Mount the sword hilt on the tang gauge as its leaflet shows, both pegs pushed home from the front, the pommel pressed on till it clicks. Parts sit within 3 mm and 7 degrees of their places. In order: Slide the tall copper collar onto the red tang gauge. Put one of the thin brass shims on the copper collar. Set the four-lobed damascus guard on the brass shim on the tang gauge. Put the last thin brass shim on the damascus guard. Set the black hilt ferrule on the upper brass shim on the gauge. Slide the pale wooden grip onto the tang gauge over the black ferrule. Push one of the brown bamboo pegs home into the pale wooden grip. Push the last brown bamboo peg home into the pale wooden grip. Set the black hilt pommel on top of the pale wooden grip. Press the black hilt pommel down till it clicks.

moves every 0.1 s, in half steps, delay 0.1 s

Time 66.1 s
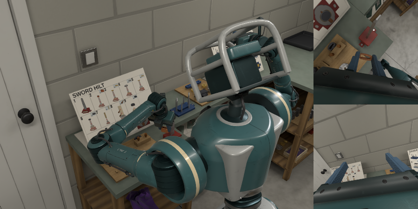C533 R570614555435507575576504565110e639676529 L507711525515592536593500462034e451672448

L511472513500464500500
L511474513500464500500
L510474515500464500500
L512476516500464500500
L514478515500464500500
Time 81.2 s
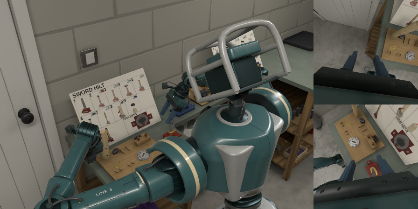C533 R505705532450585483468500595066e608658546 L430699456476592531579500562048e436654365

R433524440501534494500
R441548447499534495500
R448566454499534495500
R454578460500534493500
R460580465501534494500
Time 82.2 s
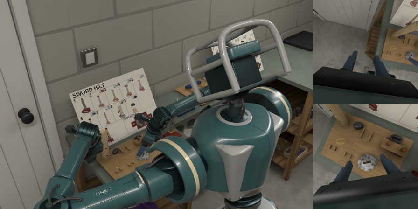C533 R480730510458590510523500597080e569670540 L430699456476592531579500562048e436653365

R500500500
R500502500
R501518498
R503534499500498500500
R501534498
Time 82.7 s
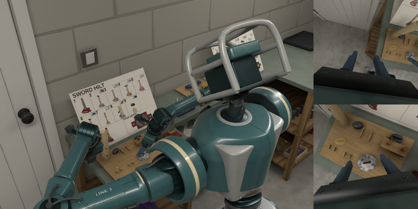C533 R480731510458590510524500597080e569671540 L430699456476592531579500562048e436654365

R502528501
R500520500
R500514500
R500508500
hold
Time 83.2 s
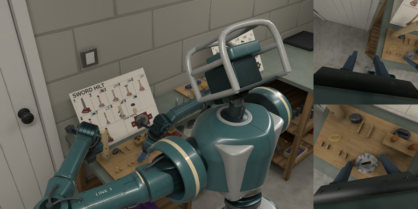C533 R480738509457590510523500597080e569675539 L430699456476592531579500562048e436654365

hold
R500500500500500500460
R500500500500500500460
R500500500500500500460
R500500500501500498460
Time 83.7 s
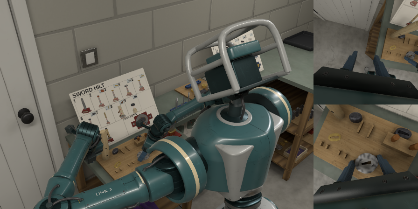C533 R480739509457590509523501597066e569675539 L430699456476592531579500562048e436654365

R500500500501500498490
R500500500500500500490
R500500500500500500490
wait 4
R500484500500496500500
R500468500500490500500
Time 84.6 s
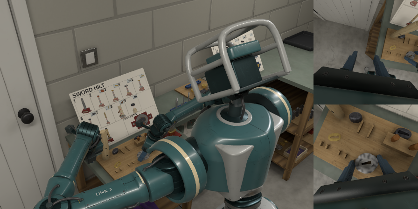C533 R480738509458590510522500597065e569675539 L430699456476592531579500562048e436654365

R500460504500478500500
R500464507500468500500
R501468514500464500500
R502472520500462500500
R504472521500462500500
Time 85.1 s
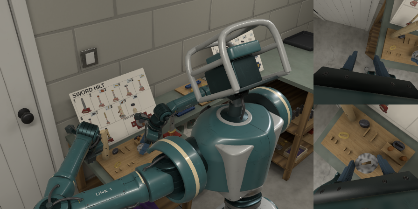C533 R480729512457590499497500600065e572668542 L430699456476592531579500562048e436654365

R504472521500462500500e517474510
R503474523500464500500
R503474523500464500500
R504474521500462500500
R506474522500462500500
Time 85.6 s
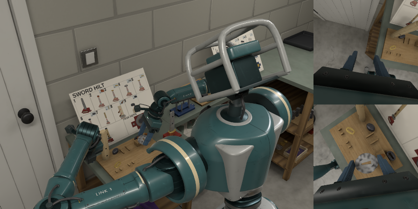C533 R481722518460590483462500593065e576663544 L430699456476592531579500562048e436654365

R505476524500462500500
R507476525500462500500
R506476522500462500500
R508476523502462501500
R508476523502462501500
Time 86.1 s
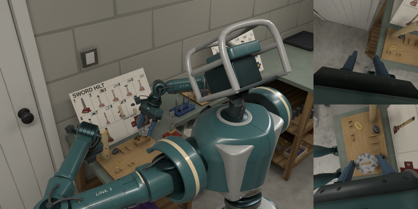C533 R483715524468590470432500573065e576661544 L430699456476592531579500562048e436654365

R509476524500464500500
R512476523501464498500
R514476524501462498500
R516476523500462500500
R516478523500462500500
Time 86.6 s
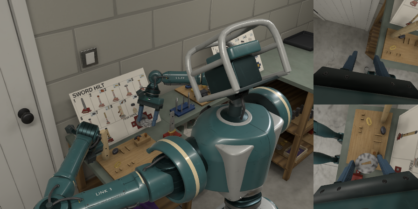C533 R486709531481590461411500545065e572659543 L430699456476592531579500562048e436654365

R519480523502464501500
R521480524500464500500
R524480523501462498500
R525482521501462498500
R527482520500462500500
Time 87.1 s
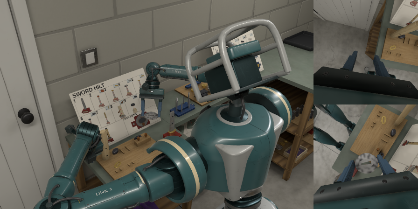C533 R492703537495590457401500511065e568656542 L430699456476592531579500562048e436654365

R529484522500464500500
R529484522500464500500
R530486520500462500500
R533486519503462499500
R534488517503464499500
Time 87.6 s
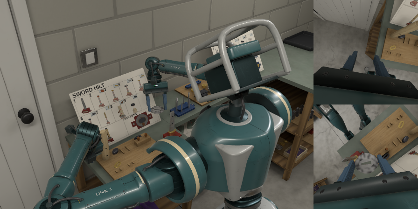C533 R500699543510590458403500475065e565653541 L430699456476592531579500562048e436654365

R534490517500462500500e503476502 Le499500502
R536490518500462500500e503462502
R536488518500464500500e505466503
R533490515500466500500
R520496509500478500500
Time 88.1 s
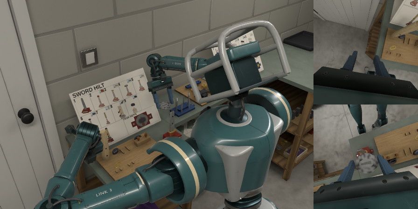C533 R509696548524590464418500443065e567647542 L430699456476592531579500562048e436654365

R508500502
hold
R500498500
R502498497
R515498481e526486508
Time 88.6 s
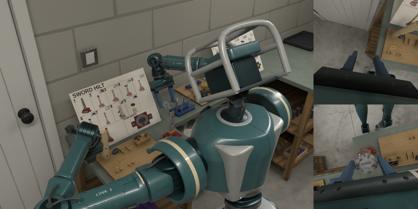C533 R511696548526590466421500438065e568646542 L430699456476592531579500562048e436654365

R530500464e543478513
R531506462
R523512472
R510514487
R502514497
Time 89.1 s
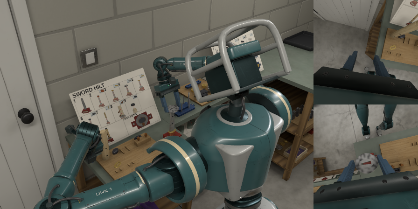C533 R518698541526590466421500438065e577643545 L430699456476592531579500562048e436653365

R500514500
R500520500501500498500
R500538500
R499556502
R499570502
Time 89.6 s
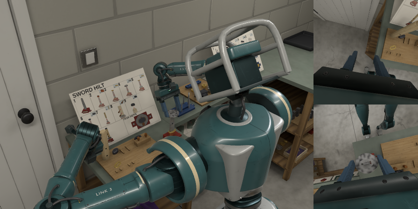C533 R518705541527590466421501438065e576646545 L430699456476592531579500562048e436653365

R499578502
R499574502
R499566502
R499550502
R499536502500500500514
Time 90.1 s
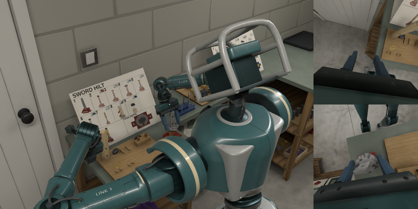C533 R518724541527590466421500438065e575656544 L430699456476592531579500562048e436653365

R499518502
hold
hold
hold
hold
R492476509500506500500
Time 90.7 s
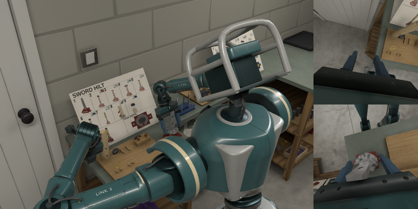C533 R518728541527590466421500438079e574659544 L430699456476592531579500562048e436653365

R486454517500514500500
R478454522500524500500
R474470524500532500476e488486497
R466486522498536499500e479494492
R459494515498538499500e475504490
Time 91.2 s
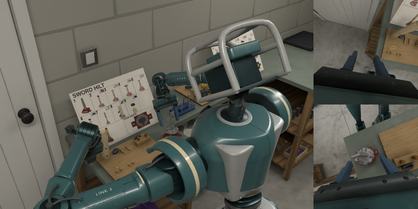C533 R513719545521590462412500452075e572655544 L430699456476592531579500562048e436653365

R455500502497538501500e477506491
R453500489499538502500
R453500482500538500500
R455502478500536500500
R455500478499536502500
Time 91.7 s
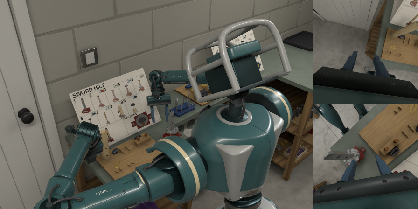C533 R501719545506589456401500487055e566656541 L430699456476592531579500562048e436653365

R455500478499538502500
R455500478497538501500
R454500476497538501500
R457500475500538500500
R456498477500538500500
